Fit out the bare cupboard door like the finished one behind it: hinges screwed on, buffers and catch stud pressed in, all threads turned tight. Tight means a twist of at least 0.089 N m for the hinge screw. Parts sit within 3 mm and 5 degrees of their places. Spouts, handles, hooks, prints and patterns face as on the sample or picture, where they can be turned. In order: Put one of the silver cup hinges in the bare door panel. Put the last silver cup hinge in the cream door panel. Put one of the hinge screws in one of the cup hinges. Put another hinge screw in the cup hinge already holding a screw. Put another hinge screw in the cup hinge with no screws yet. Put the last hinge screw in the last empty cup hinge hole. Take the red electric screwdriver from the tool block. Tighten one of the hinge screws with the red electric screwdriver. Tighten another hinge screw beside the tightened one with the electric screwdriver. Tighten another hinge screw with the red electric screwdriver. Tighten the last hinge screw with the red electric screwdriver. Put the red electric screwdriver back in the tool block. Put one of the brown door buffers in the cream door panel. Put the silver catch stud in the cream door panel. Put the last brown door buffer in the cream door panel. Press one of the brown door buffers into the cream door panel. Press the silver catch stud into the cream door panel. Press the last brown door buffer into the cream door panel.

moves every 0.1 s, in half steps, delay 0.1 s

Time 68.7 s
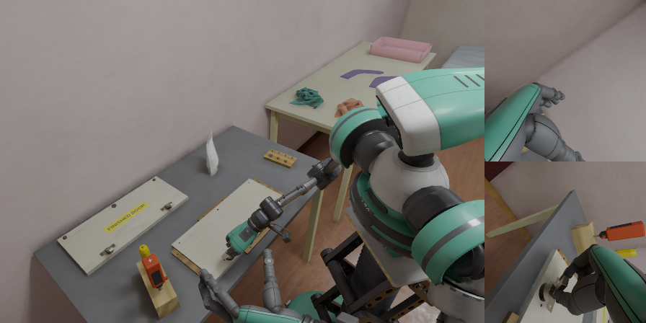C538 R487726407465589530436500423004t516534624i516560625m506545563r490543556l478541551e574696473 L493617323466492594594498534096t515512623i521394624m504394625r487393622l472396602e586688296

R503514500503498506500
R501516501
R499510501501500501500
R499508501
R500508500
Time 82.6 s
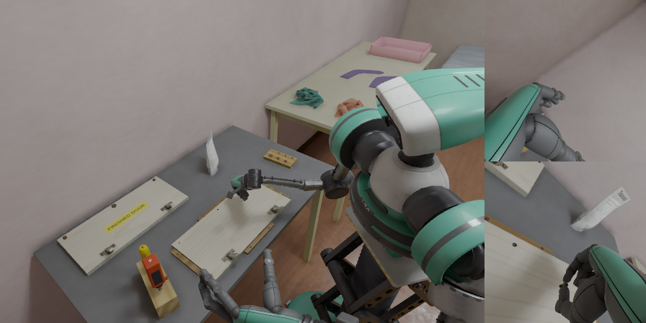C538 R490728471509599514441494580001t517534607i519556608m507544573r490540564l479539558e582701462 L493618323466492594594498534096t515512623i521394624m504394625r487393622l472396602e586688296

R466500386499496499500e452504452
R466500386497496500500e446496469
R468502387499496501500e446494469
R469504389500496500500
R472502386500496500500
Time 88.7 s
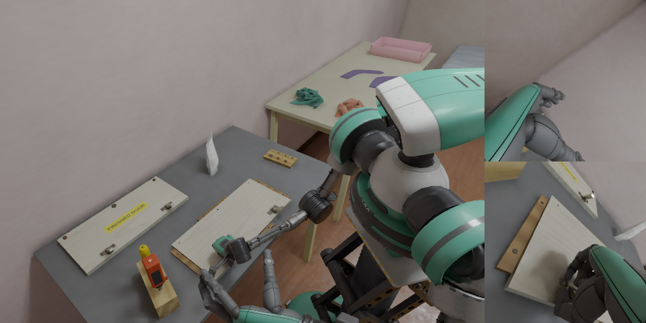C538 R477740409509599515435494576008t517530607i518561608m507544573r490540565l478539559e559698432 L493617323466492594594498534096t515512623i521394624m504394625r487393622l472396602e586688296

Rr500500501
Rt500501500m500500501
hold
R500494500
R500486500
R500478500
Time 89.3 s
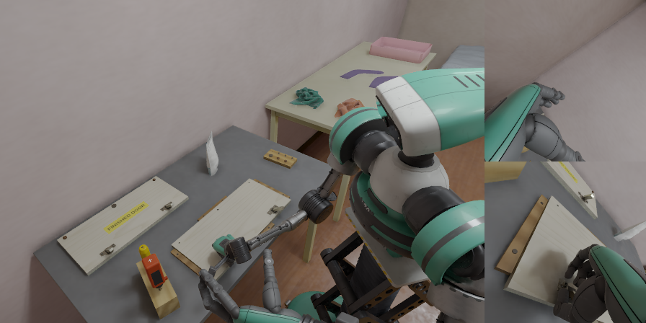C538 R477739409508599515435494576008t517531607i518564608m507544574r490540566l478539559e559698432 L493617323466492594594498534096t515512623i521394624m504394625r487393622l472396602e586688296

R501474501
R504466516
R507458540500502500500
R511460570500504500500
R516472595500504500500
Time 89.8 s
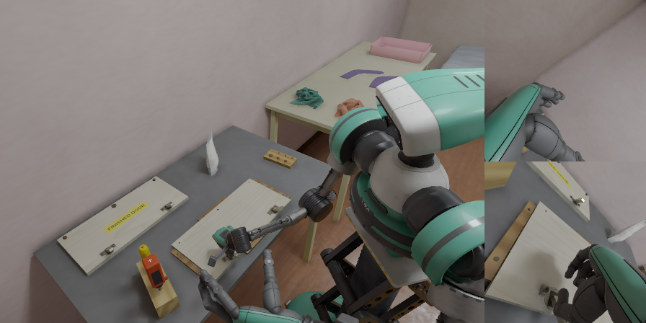C538 R478730416508599514436494577008t517531607i518564608m507544574r490540566l478539559e560699437 L493618323466492594594498534096t515512623i521394624m504394625r487393622l472396602e586688296

R520482608501504499500
R521490612501504499500
R521492612500504500500e535504572
R524494612500504500500
R527494612501504499500
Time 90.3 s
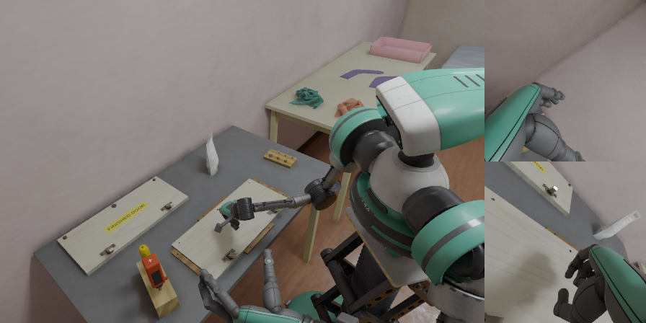C538 R484727445509599514439495579008t517531607i518564608m507544574r490540566l478539559e570701455 L493617323466492594594498534096t515512623i521394624m504394625r487393622l472396602e586688296

R528496611501504499500
R530496610
R532496610500504500500
R535496610500504500500e549486555
R537498608501504501500
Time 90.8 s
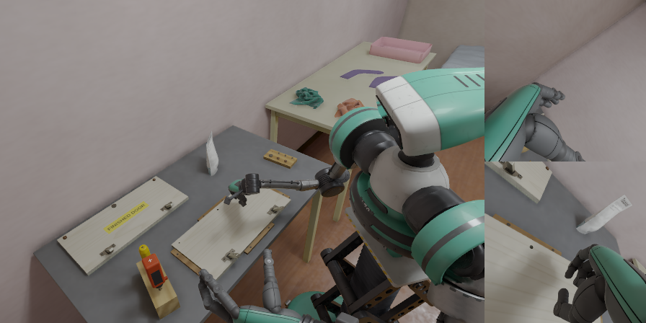C538 R492726474510599513441495581008t517531607i518564608m507544574r490540566l478539559e582699469 L493618323466492594594498534096t515512623i521394624m504394625r487393622l472396602e586688296

R538498607503504500500
R541498607501504499500
R542498606500504500500
R544500604500504500500
R548500603e550478527
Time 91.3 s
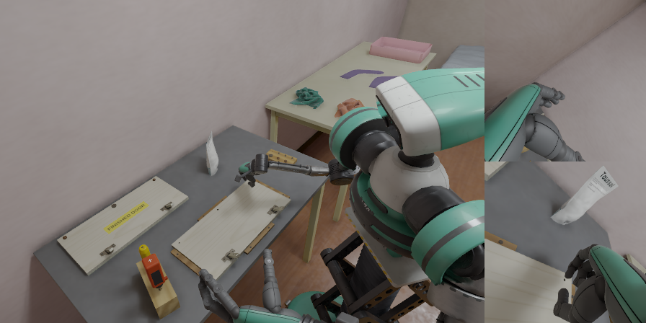C538 R502726502510599513444495583008t517531607i518564608m507544574r490540566l478539559e596695478 L493617323466492594594498534096t515512623i521394624m504394625r487393622l472396602e586688296

R551500603503504500500e549476525
R551502603501504501500e545478518
R552502602500504500500e541480514
R555502599500504500500e536480512
R558502599501504499500e535480511
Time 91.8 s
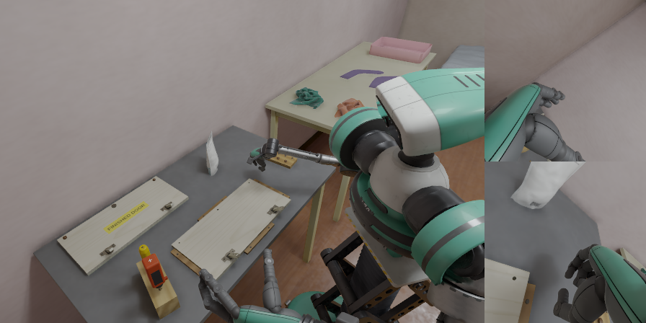C538 R516727529511599513446495584008t517531607i518564608m507544574r490540566l478539559e607689483 L493617323466492594594498534096t515512623i521394624m504394625r487393622l472396602e586688296

R560504598501504499500e532480511
R561504596501504501500e529480511
R564506594501504501500
R565506592500504500500
R566510589500504500500
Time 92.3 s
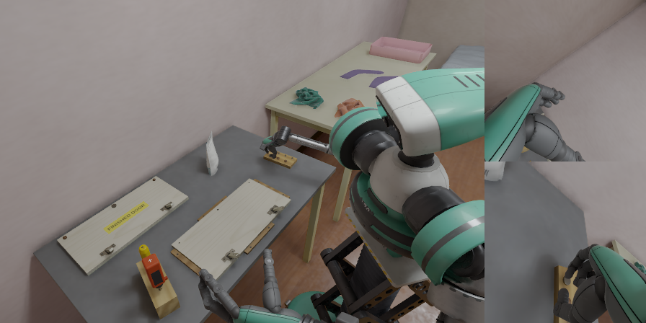C538 R532728554511599512449495586008t517531607i518564608m507544574r490540566l478539559e614684486 L493617323466492594594498534096t515512623i521394624m504394625r487393622l472396602e586688296

R563514587
R552522569503504500500
R531528545
R514526520
hold
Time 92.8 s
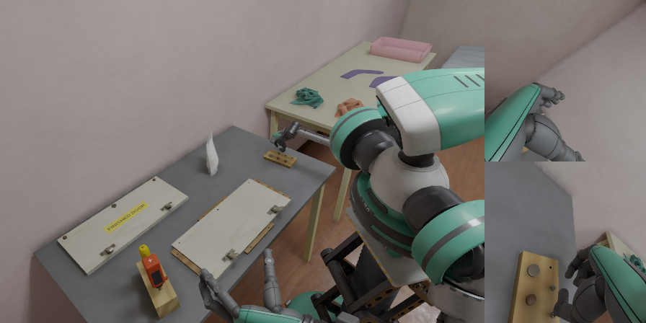C538 R543734569511599512451495587008t517531607i518564608m507544574r490540566l478539559e615682488 L493617323466492594594498534096t515512623i521394624m504394625r487393622l472396602e586688296

hold
hold
R500500500
R500506500
R501516499
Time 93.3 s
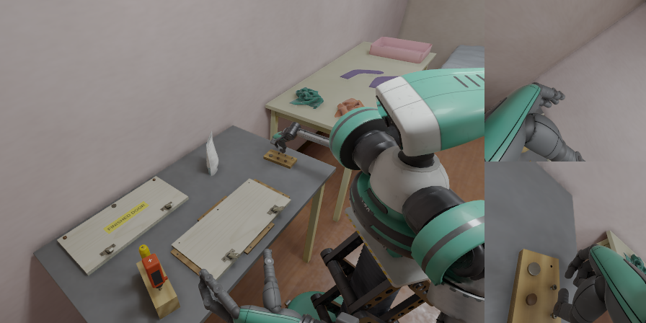C538 R543734569511599513451494587008t517531607i518564608m507544574r490540566l478539559e615682487 L493617323466492594594498534096t515512623i521394624m504394625r487393622l472396602e586688296

R500522497
R500522497
R500520500
R500518500497500500500
R500512500
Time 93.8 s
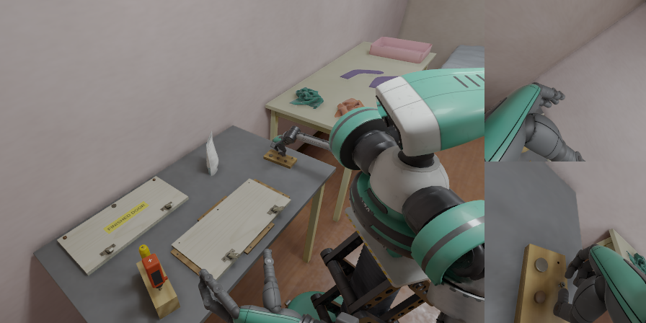C538 R543740569511599512451495587008t517531607i518564608m507544574r490540566l478539559e614683487 L493617323466492594594498534096t515512623i521394624m504394625r487393622l472396602e586688296

R500506500500500500500
hold
hold
Rt500502500i500497500
Rt500505500i501495500
Ri501495500
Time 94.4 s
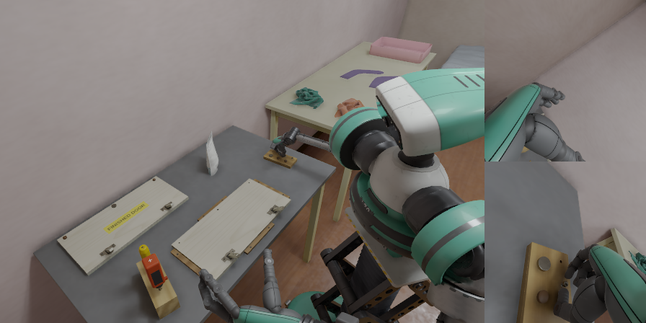C538 R543741569511599512451495587005t517532607i518561608m507544574r490540566l478539559e613683486 L493617323466492594594498534096t515512623i521394624m504394625r487393622l472396602e586688296

Ri501494500
Ri500495500
Rt500501500i500494500
Rt500497499i500500499m500500499
Rr500500499
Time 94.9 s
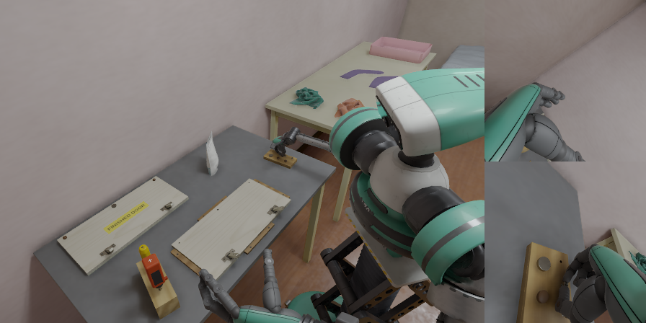C538 R543741569511599512451495587000t517534607i518555609m507544574r490540566l478539559e613683486 L493617323466492594594498534096t515512623i521394624m504394625r487393622l472396602e586688296

R500502500l501500499
Rt500501500i500499500m500500499
Ri500498500r500500499
Rm500500501r500500501l500500501
Ri500499500
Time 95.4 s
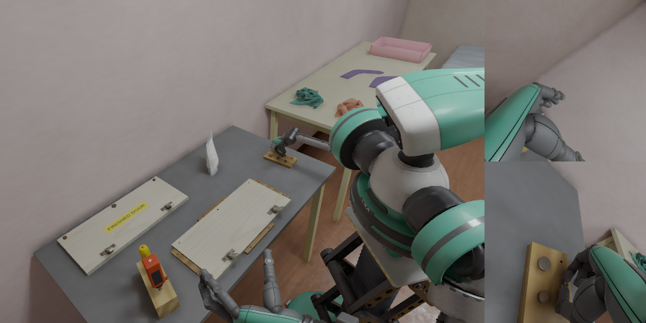C538 R543741569511599512451495587001t517534606i519555608m507544573r490540565l479539558e613683486 L493617323466492594594498534096t515512623i521394624m504394625r487393622l472396602e586688296

R500498500m499500500
R500488500r500500499l500500499
R500476497m500500499e510488507
R493468490500496500500m500500499
R484468477500490500500
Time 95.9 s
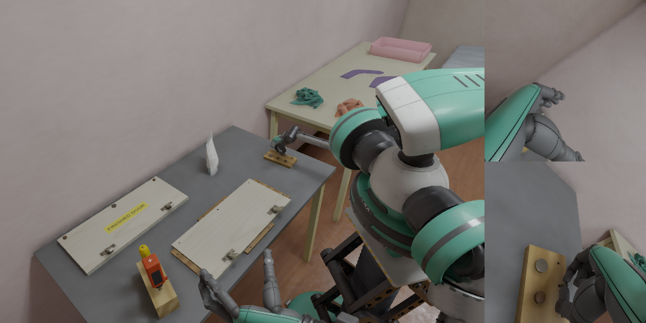C538 R543737568511599512451495587001t517534606i519556608m506544573r490540565l479539558e615682487 L493617323466492594594498534096t515512623i521394624m504394625r487393622l472396602e586688296

R465472451500484500500
R447478426500480500500
R437482411500478500500
R433486406500478500500
R435490402499478499500
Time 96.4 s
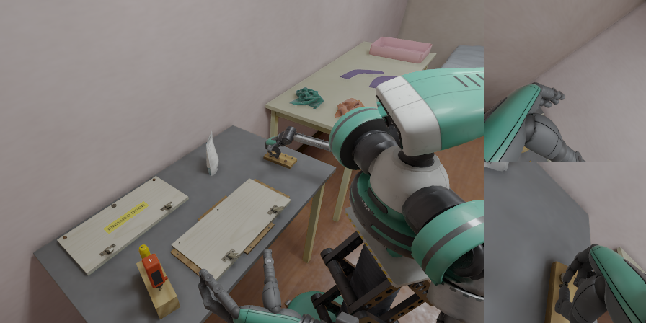C538 R529731549509599515436494577001t517534606i519555608m506544573r490540565l479539558e616683485 L493618323466492594594498534096t515512623i521394624m504394625r487393622l472396602e586688296

R436492401499478499500
R438492399499476501500e490506498
R442494398499476501500
R445494395497476500500
R446494394499478499500
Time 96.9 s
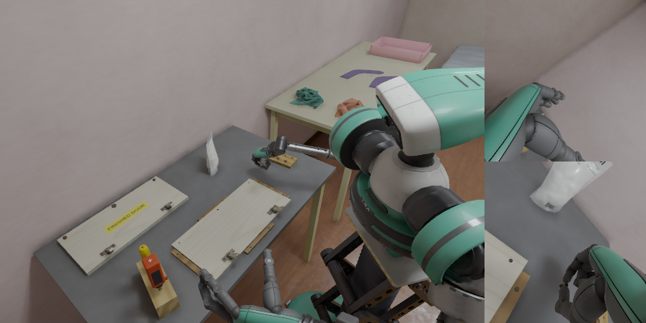C538 R514730523506599516422495562001t517534606i519555608m506544573r490540565l479539558e613686484 L493617323466492594594498534096t515512623i521394624m504394625r487393622l472396602e586688296

R448494395500476500500
R450494393499476501500
R455496391499476501500e473510501
R456496390499478501500
R459498390500478500500
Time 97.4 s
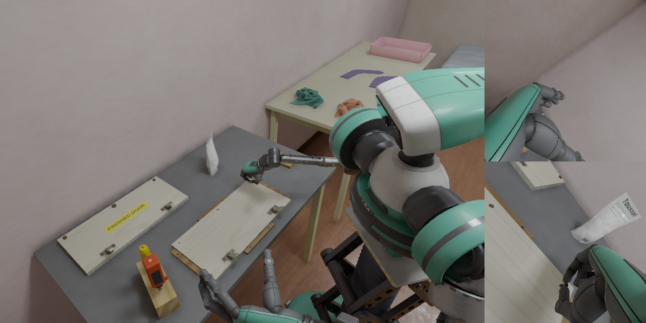C538 R501729495503599516411495545001t517534606i519555608m506544573r490540565l479539558e606689483 L493618323466492594594498534096t515512623i521394624m504394625r487393622l472396602e586688296

R461498389500476500500
R463500389499476499500
R466498389497476500500
R468500387499478501500
R472500386499478501500e454516480
